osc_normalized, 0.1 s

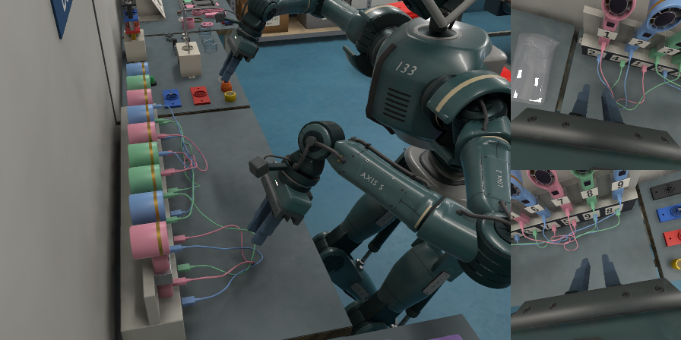R 436 -348 220, 51 1 -86, 1 -100 -1, 23. L 485 277 193, 52 -1 -85, 0 -100 1, 23. Base. Camera 627 926 791, -17 -80 -57, -98 22 -1

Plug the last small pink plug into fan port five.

[0.000, 0.000, 0.000, 0.000, 0.000, 0.000, 0.58, -0.072, 0.097, 0.038, 0.000, 0.000, 0.000, 0.58, 0.000, 0.000, 0.000]
